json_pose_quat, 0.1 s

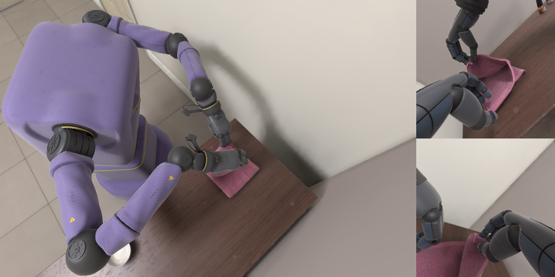R 635 -297 113, 37 2 -93, 93 4 37, 1, tips 19 34 104, 26 51 106, 7 51 106. L 591 -189 52, 8 -13 -99, -57 81 -15, 27, tips 17 -19 106, 26 -61 107, 7 -61 107. Camera 564 -497 776, -2 40 -92, 100 -3 -4
{"right": {"position": [0.635, -0.297, 0.113], "rotation": [0.131, 0.679, 0.709, 0.137], "gripper": 0.001, "thumb": [0.019, 0.034, 0.104], "index": [0.026, 0.051, 0.106], "middle": [0.007, 0.051, 0.106]}, "left": {"position": [0.591, -0.189, 0.052], "rotation": [0.021, -0.300, 0.951, -0.073], "gripper": 0.027, "thumb": [0.017, -0.019, 0.106], "index": [0.026, -0.061, 0.107], "middle": [0.007, -0.061, 0.107]}}

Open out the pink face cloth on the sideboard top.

{"right": {"rotation": [0.130, 0.679, 0.709, 0.137], "gripper": 0.000, "thumb": [0.018, 0.042, 0.101], "index": [0.026, 0.044, 0.103], "middle": [0.007, 0.048, 0.105]}, "left": {"position": [0.592, -0.191, 0.051], "rotation": [0.021, -0.300, 0.951, -0.074]}}
